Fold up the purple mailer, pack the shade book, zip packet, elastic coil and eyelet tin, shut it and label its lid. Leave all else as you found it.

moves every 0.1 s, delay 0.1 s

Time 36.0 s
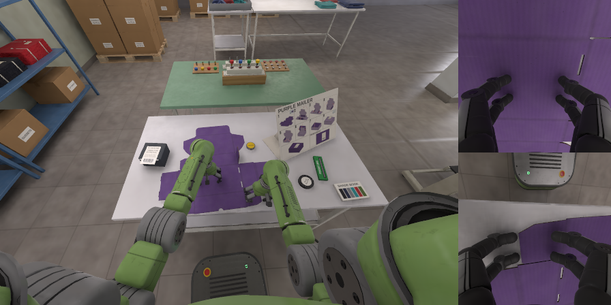C553 R531691328483599498402483487048t518468630i518532630m482532631r482468630e546612255 L473688351500600502401501487076t519546647i518454646m482454646r482546646e456613277 E493553

R491502500
R492499500t501504500 Lr500493501
R493496501t501506500r500505500
R494493501496500503500t501508500r500506500 Li500492502
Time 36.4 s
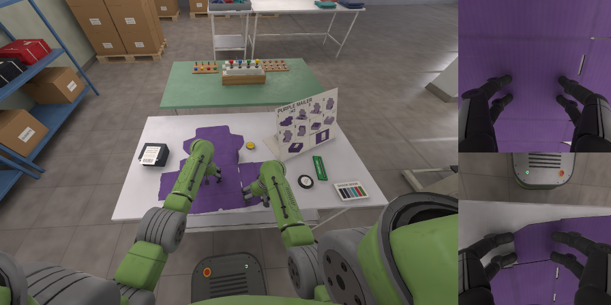C553 R529691327484599498402484487053t518463632i518532630m482532631r482463631e545611255 L472688351500600501401500487075t519546647i518455646m482454646r482547646e456613276 E493553

R494489501493501504500t500509499r500508499
R494486502489501506500t500510499r500509499
R493484502486501508500t500511498r500510498
R491482503484502511500t499510497r500510498 Lr500492501
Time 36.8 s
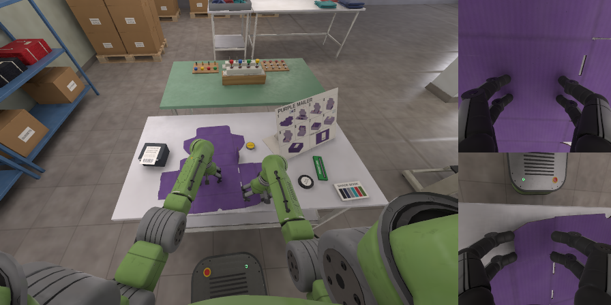C553 R528686327479597490403478490052t519464633i518532630m482532631r482464631e545610259 L473688351501600502401501488077t519546647i518453647m482454646r482547646e456613277 E493553

R490482503483503514500t499504498r500511498 Lr500491502
R489482502485503515500t499497500r500514497
R487483501488503515500t500495500r500516497
R483485500492503515500r500517498 Li500495501r500491501
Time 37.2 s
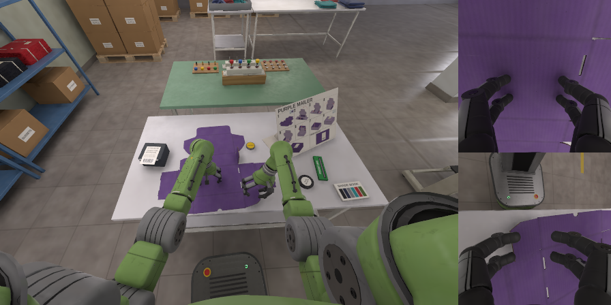C553 R525677327462588471408461501044t518472631i518532630m482532631r482461631e546606271 L473688351500600501401501488077t519546647i518453647m482454646r482547647e456613276 E493553

R479488499495503513500
R476492499497502509500r500508502
R475495498r500501504 Lr500491501
R475500498499499500500r500496505 Lr500491501
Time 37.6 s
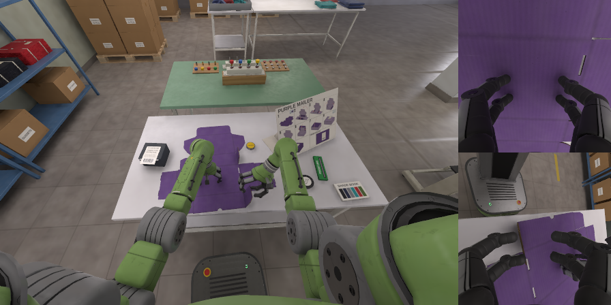C553 R517670327447578468416446508048t518468631i518532630m482532631r482480626e547606272 L473688351500600502401501488078t519546647i518452647m482454646r482546647e456613276 E493553

R474505497500497494500r500493505 Li500497501
R472510497500495489500r500490504 Li500498501r500492501
R471512497501494485500r500491502
R471517497502494483500r500493501 Li500499501
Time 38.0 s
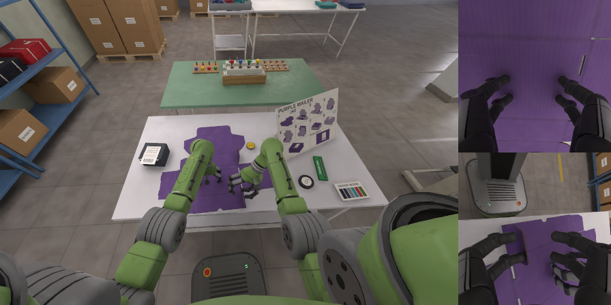C553 R507672325455583466411454505048t518468631i518532630m482532631r482474631e544607272 L473688351500600502401500488078t519546647i518452647m482454646r482546647e456613276 E493553

R473520496502495483500r500494500
R479521497502495486500 Li500499501
R484520498502496489500 Li500500501
R489517499502497492500
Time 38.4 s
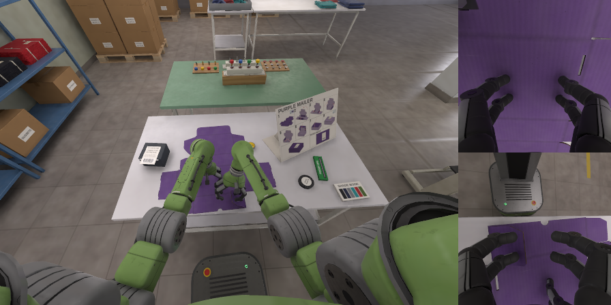C553 R496681323482592465402479495048t518468631i518532630m482532631r482466632e536609276 L473688351500600502401500488078t519546647i518452646m482454646r482546646e457613276 E493553

R493513500501498495500r500500499 Li500501501
R497507501r500501499 Li500501502r500492501
hold
Rr500502500 Li500502502
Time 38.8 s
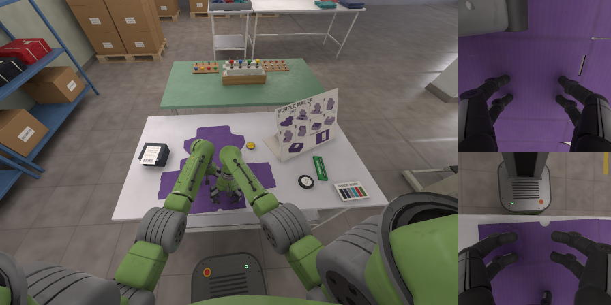C553 R494685322489593466401486492048t518468631i518532630m482532631r482466631e534611277 L473688351500600502401500488078t519546647i518452646m482454646r482546646e457613276 E493553

Rr500502500 Li500502502
R502498501500500500500r500502500
R510486501502500498500r500502500e505498492 Li500503502
R521473503504499497500e509498487
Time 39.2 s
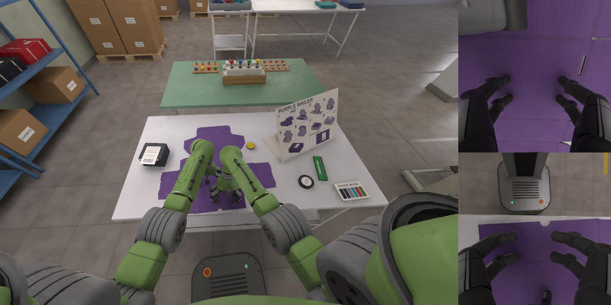C553 R495684322489594467401486492048t518468631i518532630m482532631r482468630e535610275 L473688351500600502401501488078t519546647i518452646m482454646r482546646e457613276 E493553

R529467508503499497500e510499490
R534469515502499498500 Lr500491501
R540478527504499500500 Li500504502
R546489535507500502500r500499500
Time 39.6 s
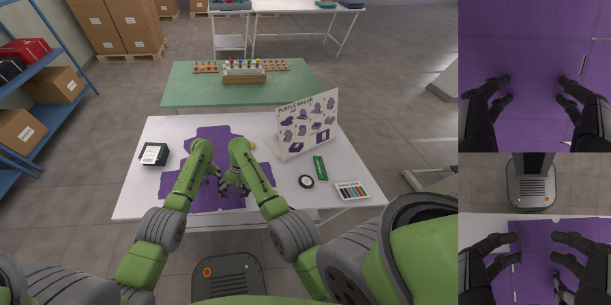C553 R506671326492596472401489491048t518468631i518532630m482532631r482469631e538608272 L473687351501600502401501488077t519546647i518453647m482454646r482547646e456613276 E493553

R548498538509500503500
R547505537509500502500
R544512534508500501500 Li500505501
R540519531507500501500 Lr500490501
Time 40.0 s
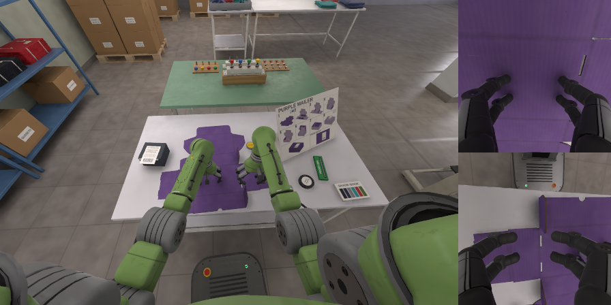C553 R528670342488598485402486489048t518468631i518532630m482532631r482468630e544612277 L473687351501600502401501488077t519546647i518453647m482454646r482547646e456613276 E493553

R538523528507500501500
R537525527507500501500
R536526526507500501500 Li500505501
R533526525506501501500
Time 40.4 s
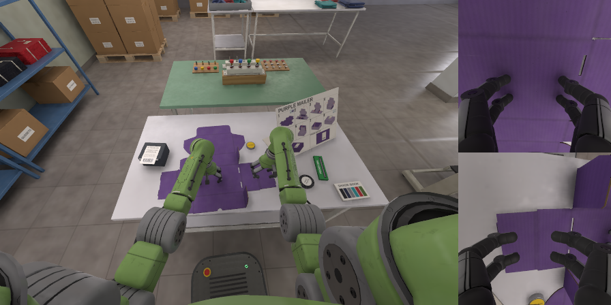C553 R544679354485599493402484488048t518468631i518532630m482532631r482468630e549617283 L473687351500600502401501488077t519546647i518453646m482454646r482547646e456613276 E493553

R522525517 Lr500489501
R509523508503500500500 Li500506502
R500518503502500500500
R496511501501500500500 L499516496r500488501
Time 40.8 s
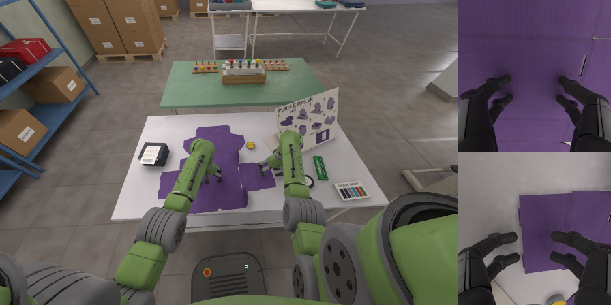C553 R551688360483599497402483488048t518468631i518532630m482532631r482468630e551620286 L473687351500600502401500488077t519546647i518453646m482454646r482547646e456613276 E493553

R493506500
R492503499
R491503499
R492502500 Lr500487501
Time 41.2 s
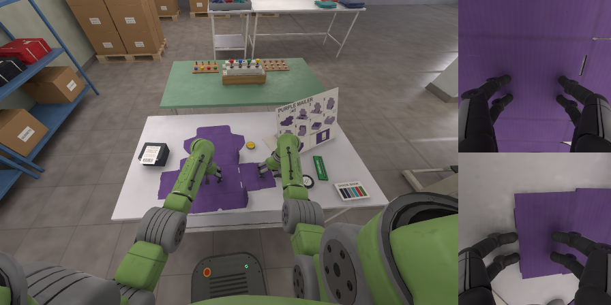C553 R550691360484599498402484487048t518468630i518532630m482532631r482468630e550621286 L473687351500600502401501488077t519546647i518453647m482454646r482547646e456613276 E493553

R493498500500500502500 Li500506501
R494494500499500503500t500503500r500503500
R495492501499500504500
R495491501499500506500t500506499r500506499 Lr500485500
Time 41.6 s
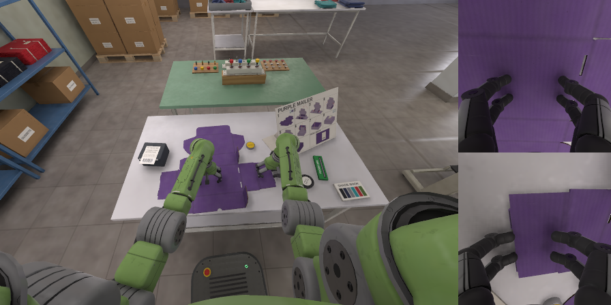C553 R548689359482598498402482487052t518464632i518532630m482532631r482464631e550621285 L473687351500600501401500488076t519546647i518454646m482454646r482548647e456613276 E493553

R495488500499500509500t500507498r500507499
R494486500498500513500t500508498
R492484500497500516500r500508499 Lr500484500
R490483500497500519500t500509498r500508499 Li500505502
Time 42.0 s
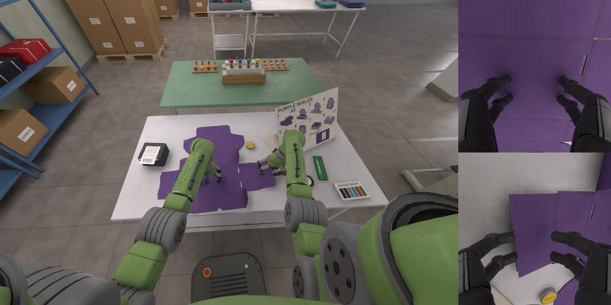C553 R547683359471596497405470488052t518464632i518532630m482532631r482464631e552618286 L473687351500600501401500488076t519546647i518454646m482454646r482548646e456613276 E493553

R487482499497500520500t500509498r500509498 Lr500483500
R484483499497499520500t500509498 Li500505502
R481486498497499519500r500507500
R481489498497500518500t500503501
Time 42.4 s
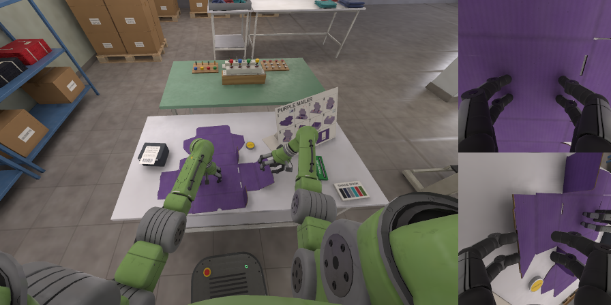C553 R543673359444583494418444489044t518472629i518532630m482532631r482472628e557612290 L473687351500600502401501488076t519546647i518454646m482454646r482546646e455613276 E493553

R482492499497500513500t500500502r500500502
R484496499498500508500t500498503r500497503 Lt500501500r500486501
R487502499499500503500t500496503r500495503
R489508499500499499500t500495503r500494503 Lr500487501
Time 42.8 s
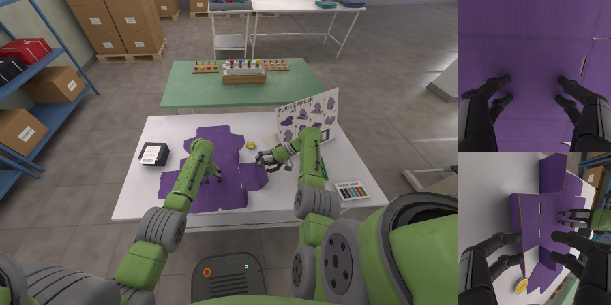C553 R537669358432573492427432491041t518474629i518532630m482532631r482475629e558611291 L473687351501600501401501488076t519545647i518453647m482454646r482545646e456613276 E493553

R492510499500499498500t500494503r500493504
Rt500493504r500491505
Rt500497500r500495502 Li500507502r500488501
R499500501t500498500r500497500
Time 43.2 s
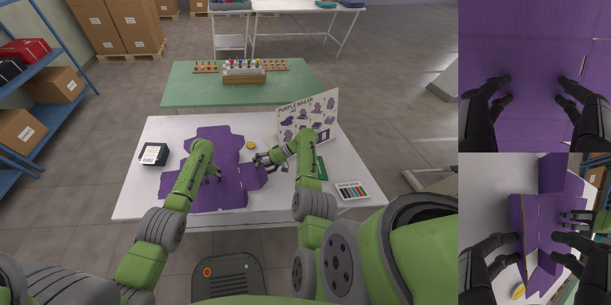C553 R535671358434575492426434490047t518469632i518532630m482532631r482468632e557612290 L473687351500600502401501488077t519546647i518453647m482454646r482545646e456613276 E493553

hold
Rt500500499 Lr500488501
Rr500501499
R498502501499500499500r500502498 Li500507501r500489501
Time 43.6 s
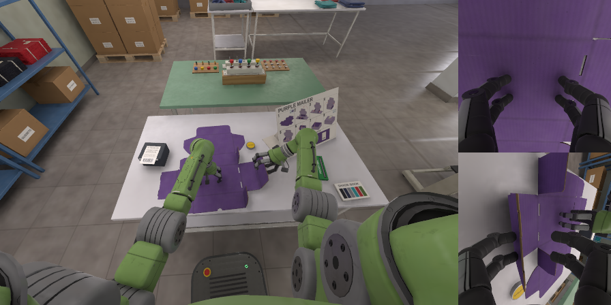C553 R535671358434575492426433490049t518467631i518532630m482532631r482465632e557612290 L473687351501600502401501488076t519546647i518454647m482454646r482545647e456613276 E493553

R495511501500500492500t500501500r500503498
R492520500502500485500
R491524500502501483500t500501500 Li500506501
R493523500502501485500r500502500
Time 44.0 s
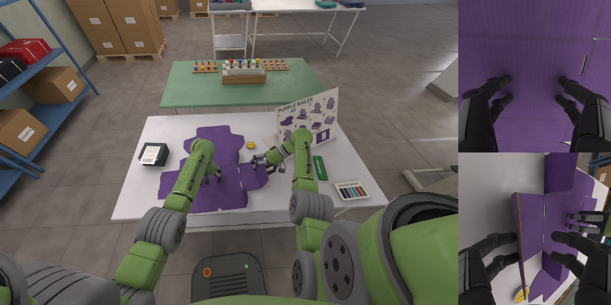C553 R534675358442581492419442489049t518467631i518532630m482532631r482467630e554614288 L473687351500600502401500488076t519546647i518454647m482454646r482546647e456613276 E493553

R495514501501500493500t500501500
R495502501500500502500t500501501
R493490501499500510500
R490482500498500514500 Lr500490500
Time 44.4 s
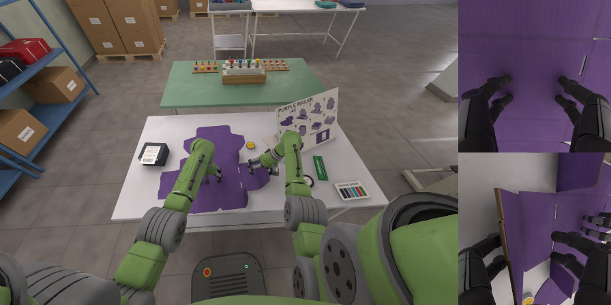C553 R532681358451587494414451489048t518467631i518532630m482532631r482467630e551617286 L473687351500600502401500488076t519546647i518454647m482454646r482545647e456613276 E493553

R487477500498500513500
R483477499499500510500
R478479498
R473482497500500499500t500502501r500502501 Lr500489501
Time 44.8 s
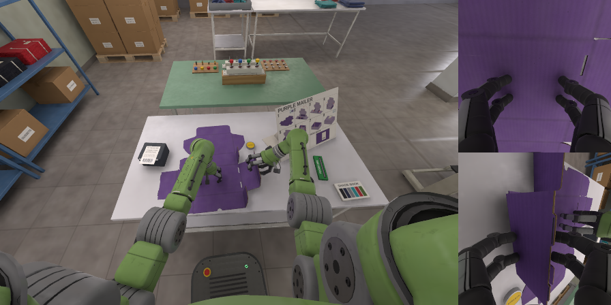C553 R526670357436577493424436490049t518467631i518532630m482532631r482468630e552613286 L473687351500600501401501488075t519546647i518455646m482454646r482546646e456613276 E493553

R470485497500500492500 Li500505501
R468489497501500488500
R468494497501500487500r500499500
R472496497501500488500
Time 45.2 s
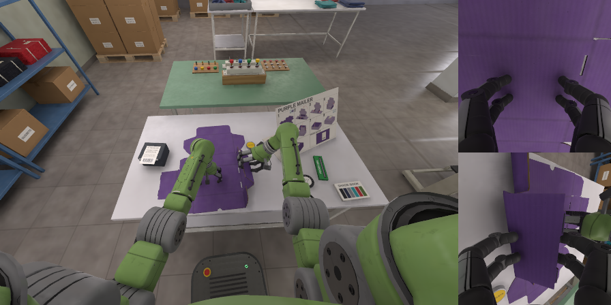C553 R516664356445583494417445489047t518469632i518532630m482532631r482470631e547611283 L473687351500600501401501488075t519546647i518454646m482454646r482546646e456613276 E493553

R487488499501500490500r500498500 Li500505502
R504477502501500493500
R515471503500500494500e501489503
R521472503500500494500e503493506 Lt500501500
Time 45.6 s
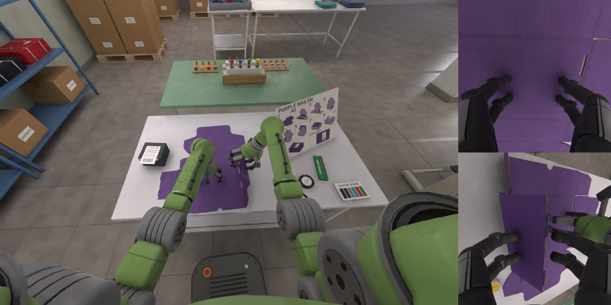C553 R512658355459591496410458488048t518468633i518532631m482532631r482468631e544608282 L473687351500600501401501488076t519546647i518453646m482454646r482545646e457613276 E493553

R524473505500500494500e503493506
R524475505500500494500t500499500e504491506
R515485504500500496500t500499499e502493504 Lr500491501
R505496502t500499498e501498502 Li500506502r500491502
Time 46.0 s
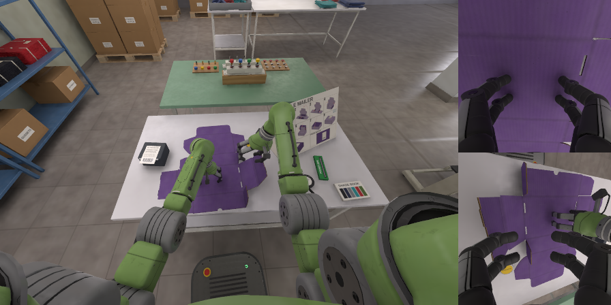C553 R521646356466594496407466488047t518469633i518532631m482532631r482468631e545604284 L473687351501600501401501488077t519546647i518453646m482454646r482545646e456613276 E493553

Rt500500498e500500501
hold
R499500502 Li500506501r500492501
Lr500492501
R488499500500500497500t500497506i500506508m500506508r500494508 L496510497t500495496i500507496m500506495r500492495
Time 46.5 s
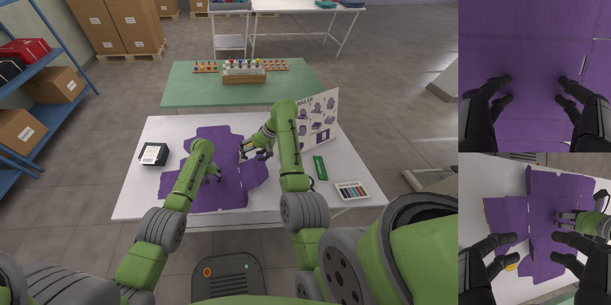C553 R523645356468595496406467488048t518468631i518532631m482532631r482468631e545604284 L473687351500600502401501488076t519546647i518454647m482454646r482545647e456613276 E493553

R467497497501500491500t500492512i500512515m500511515r500488515 L492497499t500490491i500511489m500511488r500488487
R453499495502500487500t500487515i500509513m500509513r500491513 L485486505499500499500t500488486i500513487m500513485r500488484
R450505492502500486500i500507508m500507508r500493508 L476478513500500497500t500493491i500504493m500504493r500498493
R458517491502500488500i500503503 L466484518501500496500t500499497i500503493m500503495r500499495
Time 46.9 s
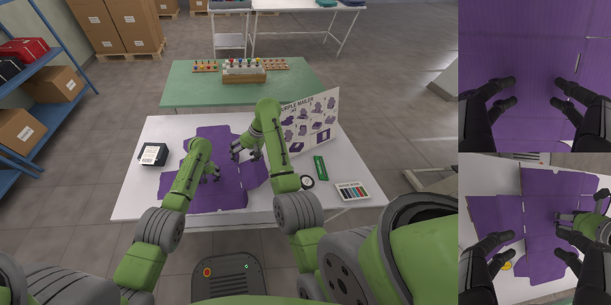C553 R511644354478598497403478488067t518460642i518543644m482543644r482457644e539603282 L470684350501600500401501488056t519536638i518465637m482465636r482533636e455612275 E493553

R470530494502500490500r500498501 L459495524501500495500t500501501
R481540497501500492500 L456502528501500495500t500500499
R485544498501500494500 L455503530501500495500t500497497i500501500m500499500r500500499
R489542498501499495500 L455504530501500494500t500496500i500506498m500505498r500494498
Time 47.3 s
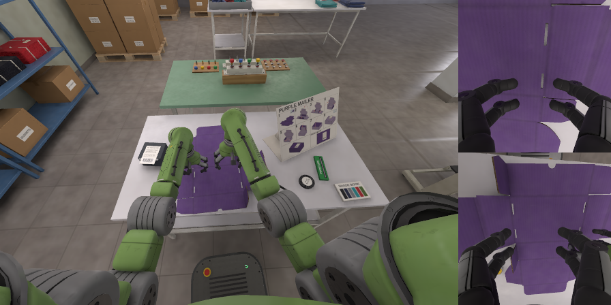C553 R498656353495600499401495488076t518454647i518546646m482546647r482454647e532608284 L454681361508600501401508488051t519535634i518468631m482468631r482532631e449609284 E493553

R494536498501500497500 L455504529502500494500t500499500i500500499m500500499r500501500
R498532498501500499500e499507500 L465507522502500496500t500500498i500499500r500501501e478496528
R500531498 L483514512501500498500r500503501
R502530498 L497517505
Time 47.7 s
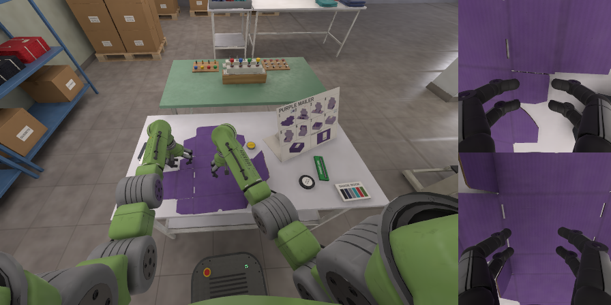C553 R495672352501600499401501487076t518454647i518546646m482546647r482454647e530613283 L436683373517599501402517488047t519532633i518469630m482469630r482531630e439605297 E493553

R502530499 L503513501
R502526499 L504509500
R501517499 L502506499501499500500
R500509499 L501503499
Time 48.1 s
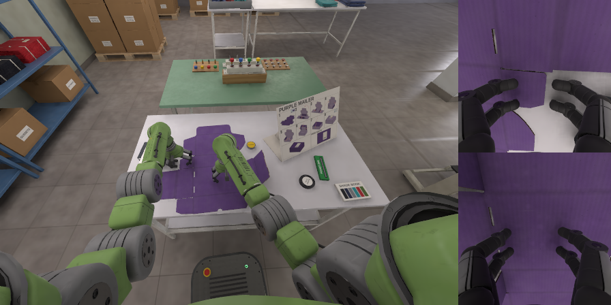C553 R495685352500600499401500487076t518454647i518546646m482546647r482454647e530617283 L435689375517598502402518488048t519532631i518468631m482469630r482532631e437606300 E493553

R500508499
R501511499m500501500
R502513499
R502514499i500501501m500502501r500502501
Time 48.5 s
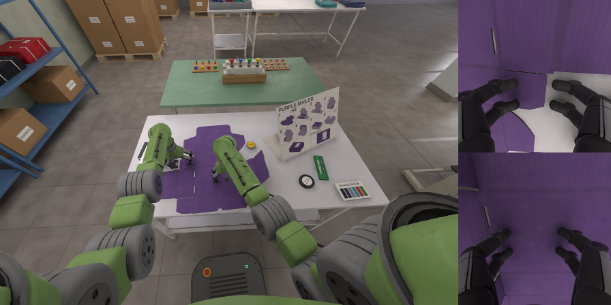C553 R495686353500600501401500487075t518454647i518545646m482545646r482453646e530617285 L436690376518598503402518487048t519532630i518468631m482469630r482532631e437606302 E493553

Rm500502501
hold
Rm500503501
Rr500502501
Rt500499500i500501502 L503502501
Rr500503502 L507502502
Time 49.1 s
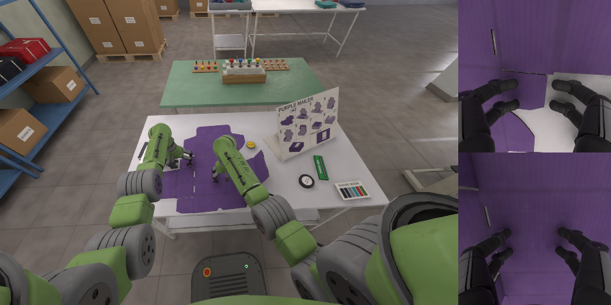C553 R495686354500600501401500487075t518454647i518546646m482545646r482453646e529617285 L436690376517598503402518487048t519532630i518468631m482469630r482532630e437606302 E493553

R501513498i500502502m500504501 L509502502e504505499
L509502502
L507500502
Rr500504501 L505496501
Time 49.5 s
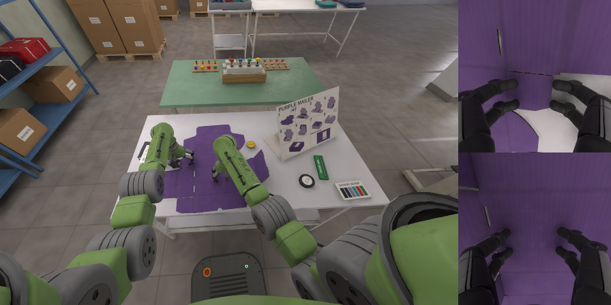C553 R495685354499600501401500487076t519454647i518545647m482545647r482453646e529617285 L438689376517599502402517487049t519534630i518468631m482469630r482533631e439606302 E493553

L504492501501500498500t499497500
Ri500503501m500504500 L504490501502500497500t499495500
Rr500505501 L504488501503500495500t500494499r500497500
Ri500504501 L505486502504501493500
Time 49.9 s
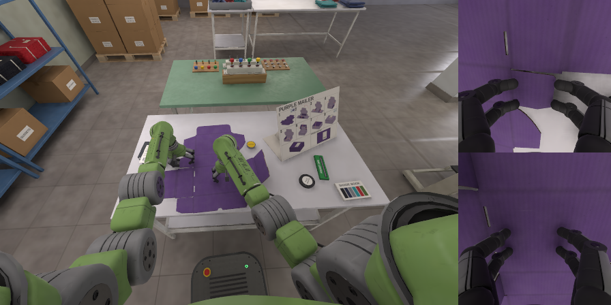C553 R495685353499600501401500487075t519454647i518545647m482546647r482453646e530617285 L439685376520598504403520488052t518536632i518468631m482469630r482534631e439607299 E493553

L506484502505501489500t500493498r500496499
Rr500506501 L508483501506500486500t500492498r500498499
Ri500504501 L510482502506501484500
L512482502506501483500t501491499r500501500
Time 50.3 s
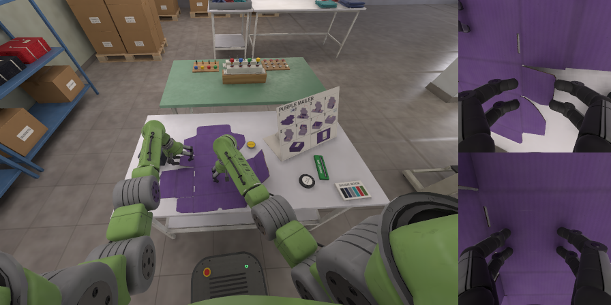C553 R495685354500600501401500487075t519454647i518545646m482546647r482453646e530617285 L441679376532594511406533491052t518536632i518468631m482468630r482531631e437607296 E493553

Ri500505501 L515484502504501484500t501491500
Rr500507501 L518487503502501486500
L521490503501501489500
Ri500505501m500502500r500507501 L523493503501500492500t500501503
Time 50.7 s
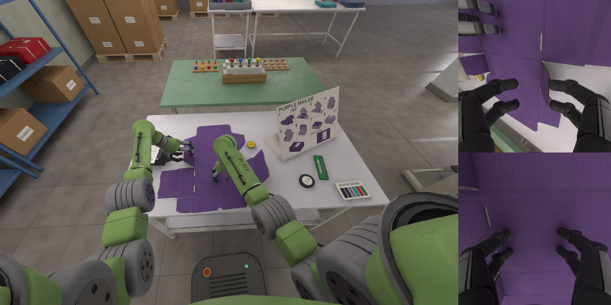C553 R495685354500600501401500487076t519454647i518546646m482547647r482453646e530617285 L447670377553583515416554495041t519525629i518468631m482468630r482532631e434605295 E493553

L524497503501500498500t500504503
Rm500501500 L525502503500500504500t500505503
Ri500505502 L527508504499499509500t499507503
R501513498m500500501 L530512506498498514500t499505501
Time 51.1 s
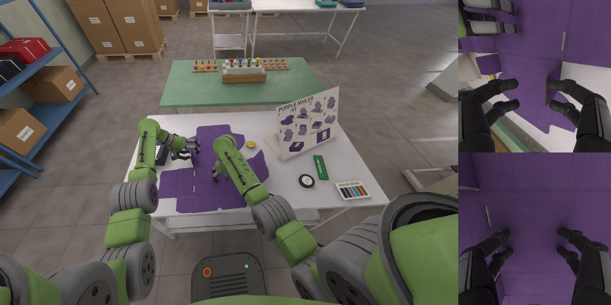C553 R495685354500600501401500487076t519454647i518546646m482548647r482453646e529617285 L455668378554583516417555496043t519527631i518468631m482468630r482532631e437606294 E493553

L530515506498498517500
Rm500499500 L528518505498498518500t500502500
Rr500507501 L524521504498498517500
L520521504498498514500
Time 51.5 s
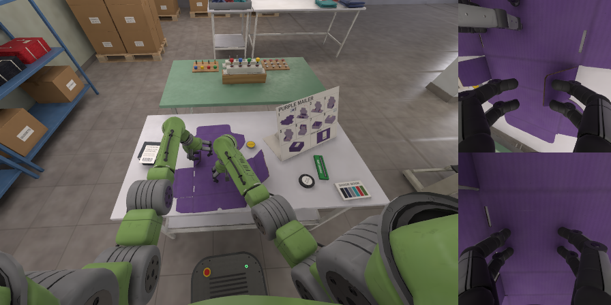C553 R495685354499600501401499487077t519454647i518546647m482548647r482454646e529617285 L467675380533593514406534492048t518532632i518468631m482468630r482532631e447607295 E493553

Rm500499500 L514519503499498511500
L509515502500499507500
Ri500504501m500499500 L504510501500500504500
Lt501500500
